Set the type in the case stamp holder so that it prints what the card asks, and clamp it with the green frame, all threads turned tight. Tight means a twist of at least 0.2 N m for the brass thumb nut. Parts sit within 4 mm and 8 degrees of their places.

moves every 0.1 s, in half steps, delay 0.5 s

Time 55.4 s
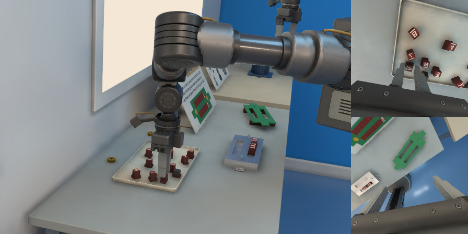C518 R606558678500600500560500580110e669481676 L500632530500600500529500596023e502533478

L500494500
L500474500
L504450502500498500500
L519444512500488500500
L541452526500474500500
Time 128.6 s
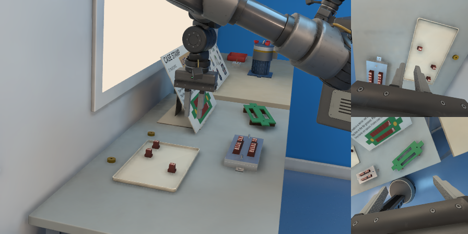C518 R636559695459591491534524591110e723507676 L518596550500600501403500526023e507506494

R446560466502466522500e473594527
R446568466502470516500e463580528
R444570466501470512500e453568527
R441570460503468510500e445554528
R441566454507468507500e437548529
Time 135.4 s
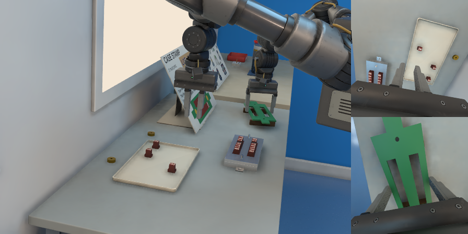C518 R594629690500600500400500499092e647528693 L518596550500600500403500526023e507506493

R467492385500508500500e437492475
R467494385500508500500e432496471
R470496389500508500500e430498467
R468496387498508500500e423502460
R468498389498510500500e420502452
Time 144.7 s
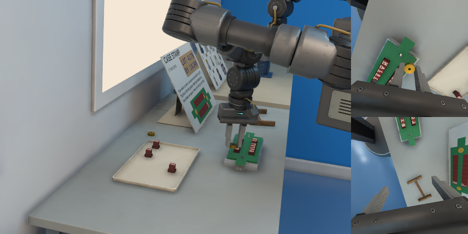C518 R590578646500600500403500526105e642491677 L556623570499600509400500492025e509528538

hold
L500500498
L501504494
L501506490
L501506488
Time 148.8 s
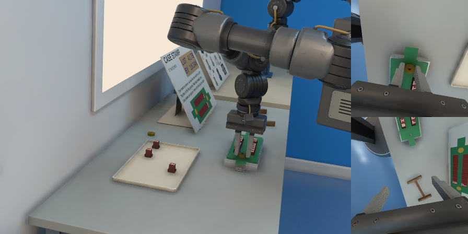C518 R590578646500600500403500526105e642492677 L559629567500600500416500555025e511533542

L500502500500630500500e498504498
L500502500502628500500
L500502500502630500500e500496500
L500502500500628500500
L500502500500628500500
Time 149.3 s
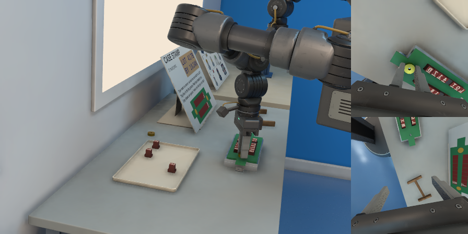C518 R590578646499600500403499526105e642491677 L559629567500600500512500599024e511533542

L500502500500626498500
L500502500500630498500
L500502500500630500500e498504498
L500502500502630500500
L500502500500628500500e500496502
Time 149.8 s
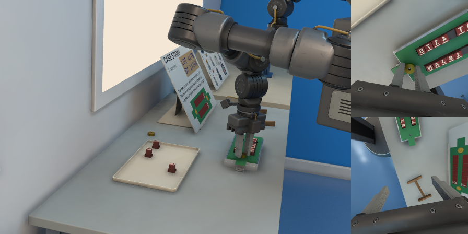C518 R590578646499600500403499526105e641491677 L559629567500600500594501534024e511533542

L500502500500628500500
L500502500500628500500
L500502500500628498500
L500502500500628498500
L502502500500622500500e500498502
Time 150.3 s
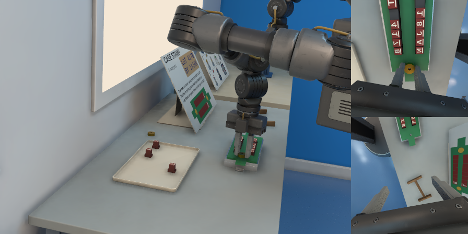C518 R590578646500600500403500526105e642492677 L559629567500600500573500431024e511534542

L502502500500592500500
L502502500500556500500
L500502500500536500500
L500502500500530500500
L500502500500530500500
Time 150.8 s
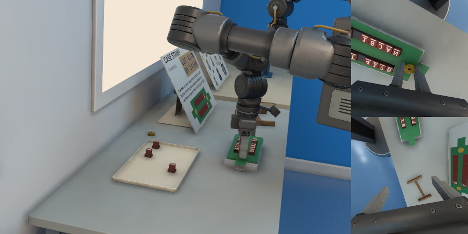C518 R590578646500600500403500526105e641491677 L559629567500600500472500404024e510534542

L500502500500530500500
L502502500500530500500
L504502500500530498500e490564485
L502502500500496498510e487576477
Re500500500 L502500500500436498509e498506496
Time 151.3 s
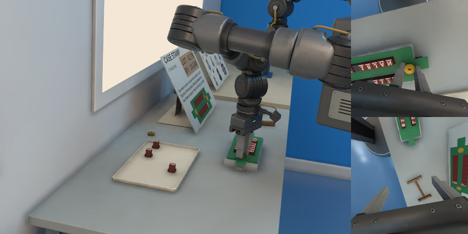C518 R590578646499600500403500526105e642491677 L559629567500600500432500426024e511534542

L500500500500390500500e512434519
L500498500500372502500e512436519
L502498500500370500500
L500500498500370498500
L498498498500370500500e498496498
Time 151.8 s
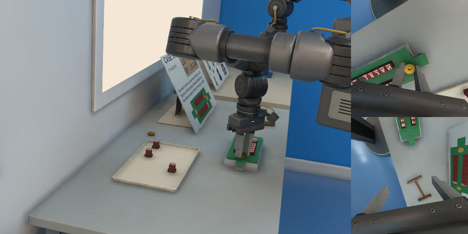C518 R590578646500600500403500526105e642491677 L559629567500600500424500434033e509541540

L498500498500370500500
L502500502500370500500
L502500502500370500500e500496500
L500500500500370500500
L500500500500370500500
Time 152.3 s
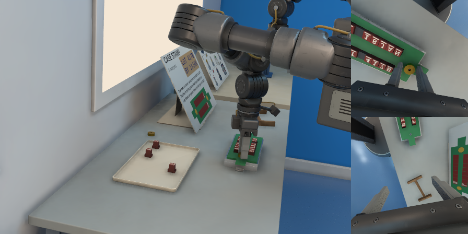C518 R590578646500600500403500526105e642491677 L559629567500600500523500403033e511533542

L500500498500370500500
L500500500498368500500e505496506
L500500500498370500500
L500500502500370500500
L500500500500370500500
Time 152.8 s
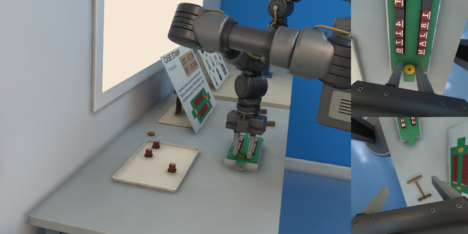C518 R590578646499600500403500526105e641491677 L559629567500600500598500478033e511533542

L500500498500370500500e504498504
L500500498500370500500
L500498500500368500500
L502500500498368500500
L502500500498370500500e503494506
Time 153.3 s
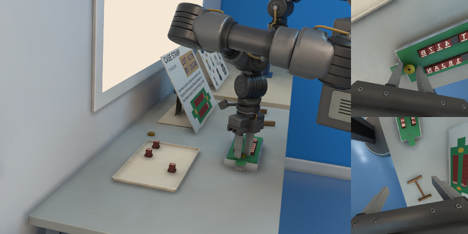C518 R590578646499600500403500526105e642491677 L559629567500600500562500579033e511533542

L500500500500372500500
L498498500500370500500
L500500498500370500500
L500500500498370500500e500498502
L502500500500424500487
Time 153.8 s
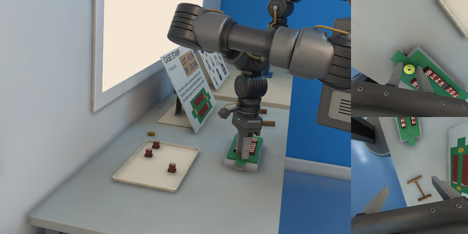C518 R590578646500600500403500526105e642491677 L559629567500600500456500590033e511533542

L500500500500518500500
L500500500500596500500
L500500500500624500500e500500500
L500500500500628500500
L500500500500630500500
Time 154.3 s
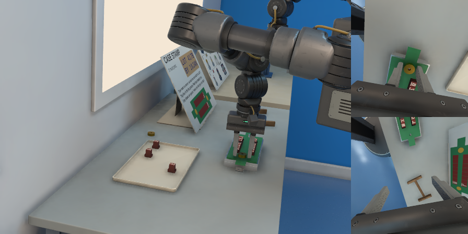C518 R590578646500600500403500526105e642491677 L559629567500600500400500502033e511532543

L500500500500632500500e500500500
L500500500500632500500
L500500500500630500500e500494502
L500500500500630500500
L500500500500628500500
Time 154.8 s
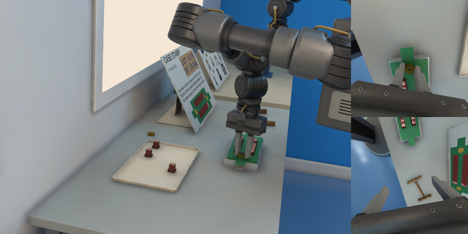C518 R590578646500600500403500526105e642492677 L559629567500600500433500575024e511533542

L500500500500630498500
L500500500500630498500e498500496
L500500500502632500500
L500500500502630500500
L500500500502630500500e500500498
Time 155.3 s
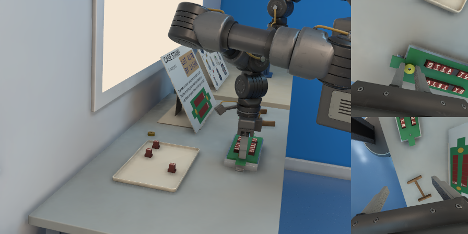C518 R590578646499600500403499526105e642491677 L559629567500600500539500592024e511533543

L500500500500630500500
L500500500500630500500
L500500500500630500500
L500500500500632500500e498498498
L500500500500630500500
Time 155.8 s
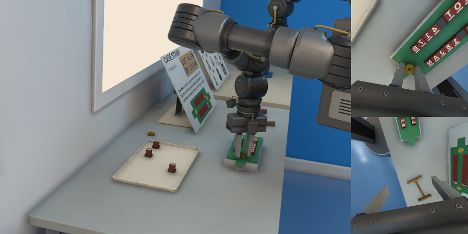C518 R590578646500600500403500526105e642491677 L559629567500600500600500505024e511533542

L500500500500630500500
L500500500500630500500e500502500
L500500500500628500500
L500500500500610500500
L500500500500574500500
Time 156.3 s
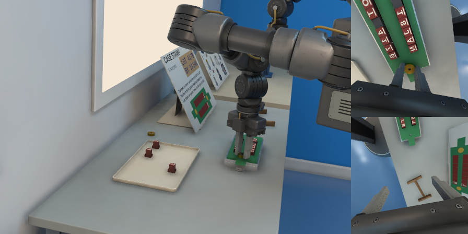C518 R590578646500600500403500526105e642492677 L559629567500600500548500412024e511533542

L500500500500542500500e500498500
L500500500500530500500
L500500500500528500500
L500500500500528500500
L500500500500530500500
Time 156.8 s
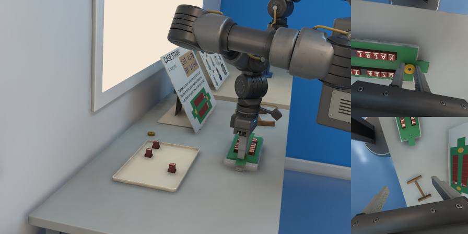C518 R590578646499600500403500526105e642491677 L559629567500600500450500414024e511534542

L502500500500530500500
L506500501500528498500e490566483
L502500500500522500500e485604471
hold
hold
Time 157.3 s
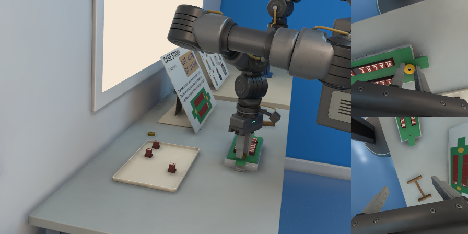C518 R590578646500600500403500526105e642492677 L559629567500600500428500430024e511534542

hold
hold
L502502500500450498510e503460510
L502502500500400498509e510414521
L500502500500374500500e515418525
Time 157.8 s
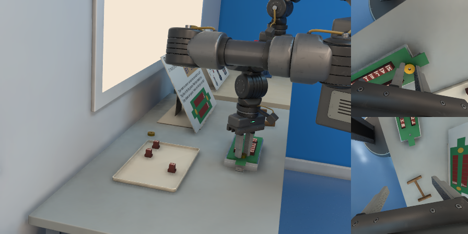C518 R590578646500600500403500526105e642491677 L559629567500600500417500444024e509547539

L500498500500370500500
L500496500500370500500e502482504
L498500498500368500500
L498500500500370500500
L500500500500370500500
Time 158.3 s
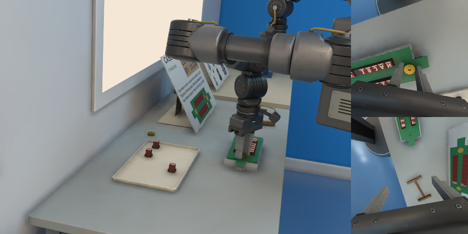C518 R590578646500600500403500526105e642492677 L559630567500600500448500415033e510535542

L502500500500370500500e498496498
L502500500500370500500
L500500500500370500500
L500498500500370500500
L500500500500372500500e500498500
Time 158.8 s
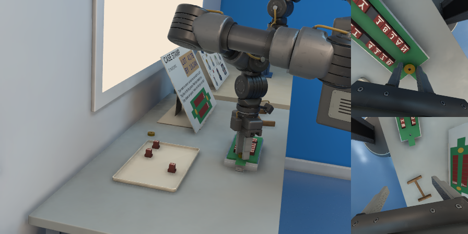C518 R590578646500600500403500526105e641491677 L559630567500600500554500416033e511534542

L500500500500370500500
L500500500500370500500
L500498500500370500500e500498500
L500500500500370500500
L500500500498370500500e502496504
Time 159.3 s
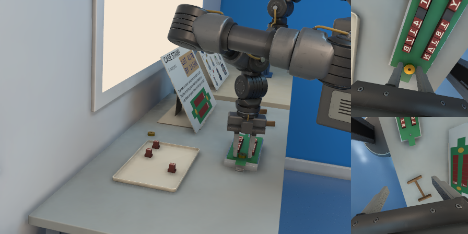C518 R590578646500600500403500526105e642492677 L559629567500600500599500512033e511533542

L500500500498370500500
L500500500500370500500
L500500500500370500500e500494500
L500500498500370500500
L500498500500370500500
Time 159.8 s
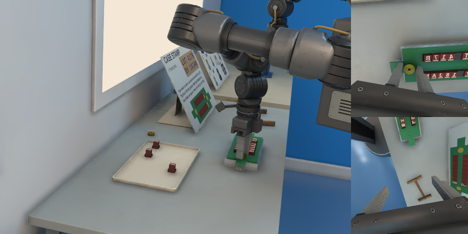C518 R590578646499600500403500526105e642492677 L559630567500600500532500595033e511533542

L502500500500370500500
L500500500500370500500
L500500498498386500487e502494504
L500500498500470500500
L500500500500562500500
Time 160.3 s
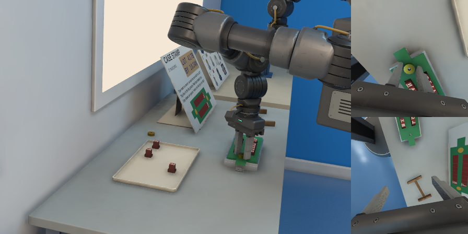C518 R590578646499600500403500526105e642491677 L559629567500600500429500570033e511532542

L500500500500616500500
L500500500500630500500
L500500500500632500500e500498500
L500500500500632500500
L500500500500630500500
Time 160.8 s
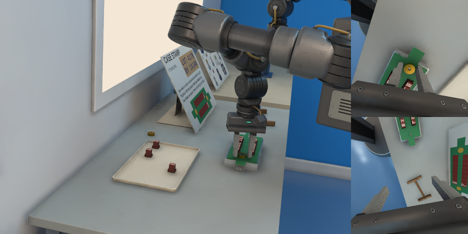C518 R590578646499600500403500526105e641491677 L559629567500600500400500508024e511532542

L500500500500630500500e500502500
L500500500500630500500
L500500500500632500500e500494502
L500500500500632500500
L500500500500630500500
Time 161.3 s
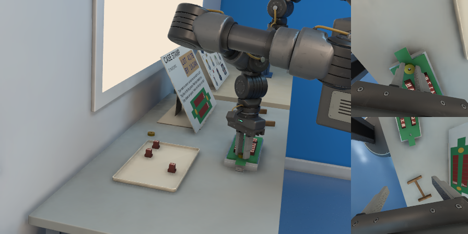C518 R590578646500600500403500526105e642492677 L559630567500600500462500593024e511533542

L500500500500628500500
L500500500500630500500e500500500
L500500500500630498500
L500500500500630498500
L500500500500630500500e498502498
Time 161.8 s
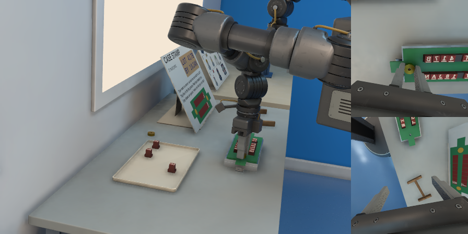C518 R590578646499600500403499526105e641491677 L559630567500600500567500574024e511533543

L500500500502630500500
L500500500500630500500e498500498
L500500500500630500500e500494502
L500500500500630500500
L500500500500630500500
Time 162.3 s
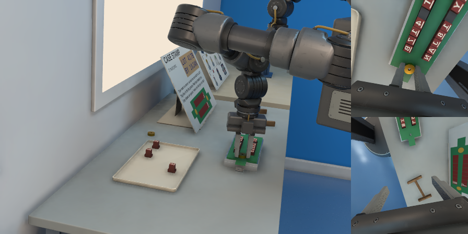C518 R590578646500600500403500526105e642491677 L559630567500600500596500472024e511534542

L500500500500630498500
L500500500500622498500e500498498
L500500500500592500500
L500500500500558500500
L500500500500534500500
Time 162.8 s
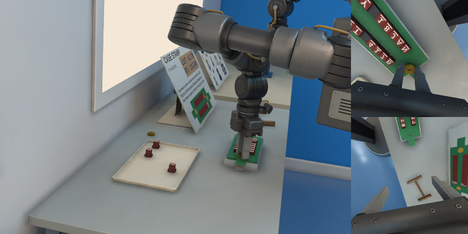C518 R590578646499600500403499526105e641491677 L559630567500600500516500401024e511533542

L500500500500528500500
L500500500500528500500
L500500500500528500500
L500500500502528500500
L504500502502530500500e493530491
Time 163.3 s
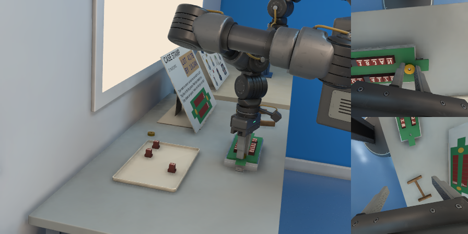C518 R590578646500600500403500526105e641491677 L559630567500600500441500419024e511533542

L502500500500520500510e487586477
L500500500500468500508e490548485
L500502500500410500500e505462510
L502500502500376500500e510426519
L502498502500370500500
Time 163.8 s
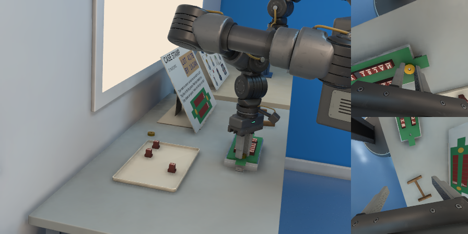C518 R590578646500600500403500526105e642491677 L559630567500600500423500436024e510535542

L500498500500370500500
L498500498500370500500e500496500
L498500498500370500500
L500500500500370500500
L502500500500372500500
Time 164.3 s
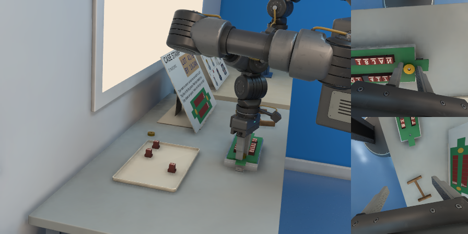C518 R590578646499600500403499526105e642491677 L559630567500600500468500405032e511534542

L502500500500370500500e500496500
L500500500500372500500
L500500500500370500500
L500500500500370500500
L500500500500368500500e502496502
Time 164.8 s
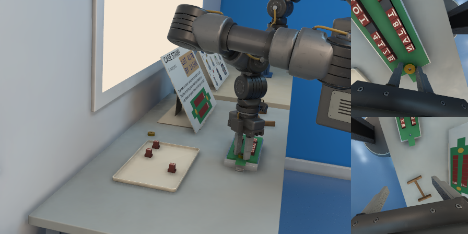C518 R590578646500600500403500526105e642491677 L559630567500600500572500430032e511534542

L500500500500370500500
L500500500498370500500
L500500498498370500500
L500500498500370500500
L502500500500370500500e502498502
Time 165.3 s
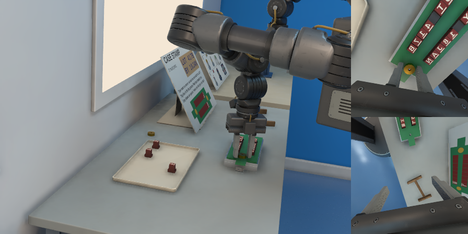C518 R590578646500600500403500526105e641491677 L559630567500600500594500534032e511533542

L502498500500370500500
L500498500498372500500
L500498500498370500500e500494502
L500500500500370500500
L500500500500370500500
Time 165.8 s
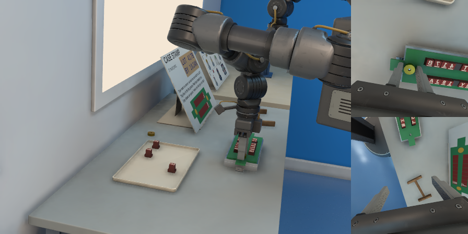C518 R590578646500600500403500526105e641491677 L559630567500600500510500600032e511534542

L500502498500370500500
L500500500498378500500e500494502
L500500500500420500500
L500500500500466500500
L500500500
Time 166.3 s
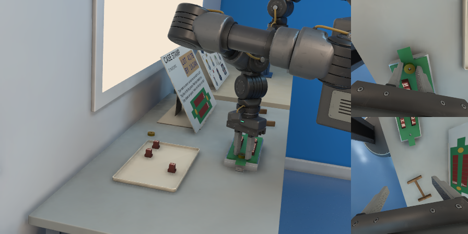C518 R590578646499600500403500526105e641491677 L559630567500600500415500553032e511533542

hold
hold
L500500500500550500488
L500500500500600500500
L500500500500626500500
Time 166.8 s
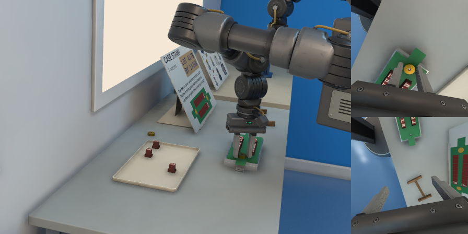C518 R590578646500600500403500526105e642491677 L559630567500600500401500486032e511533542

L500500500500628500500e500496502
L500500500500630500500
L500500500500630500500
L500500500502632500500
L500500500502630500500
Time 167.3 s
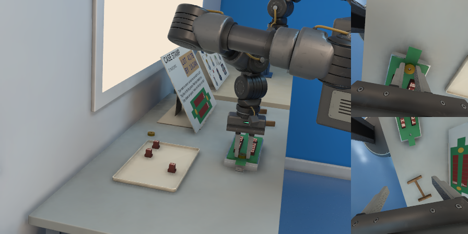C518 R590578646499600500403500526105e642491677 L559630567500600500408500539024e511533542

L500500500500630500500e500494502
L500500500500630500500
L500500500502632500500
L500500500502630500500
L500500500500630500500
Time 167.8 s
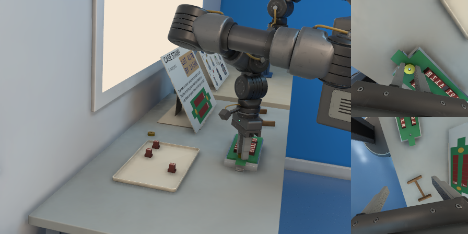C518 R590578646500600500403500526105e641491677 L559630567500600500495500600024e511534542

L500500500500630500500e500500500
L500500502500630500500
L500500502500632500500e498498498
L500500502500630498500
L500500502500630498500e500496500
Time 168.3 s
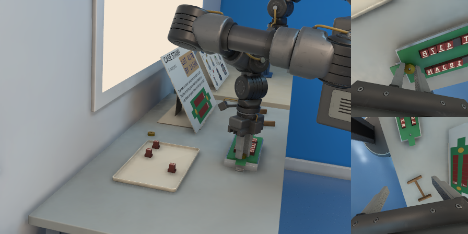C518 R590578646500600500403500526105e641491677 L559630567500600500588500548024e511534542

L500500502502630498500
L500500502502630500500
L500500500502630500500
L502500500500630500500e500496502
L502500500500630500500
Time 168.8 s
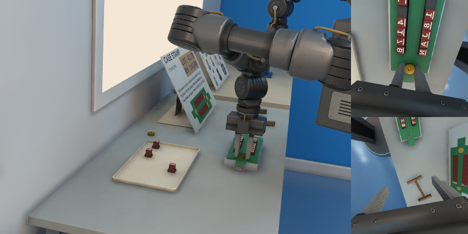C518 R590578646500600500403500526105e642491677 L559630567500600499581500442024e511534542

L502500500500624500500
L502500500500592500500
L502500500500556500500
L502500500500534500500
L502500500500528500500
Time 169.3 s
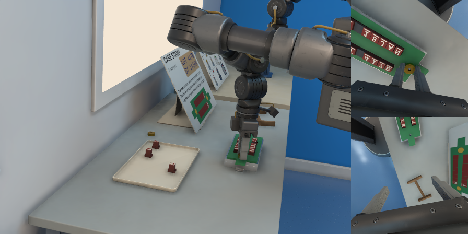C518 R590578646500600500403500526105e641491677 L559630567500600500483500401024e511534542

L502500500500528500500
L502500500500528500500
L502500500500528500500
L504500500500528498500e497528492
L504500500500518500510e487582477
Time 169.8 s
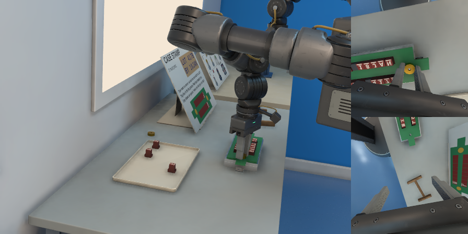C518 R590578646500600500403500526105e641491677 L559630567500600500435500424024e511534542

L502500500500468500508e490546485
L502500500500412498500e507464509
L500500500500378500500e510432517
L500498500500370500500e507456509
L500500500500370500500
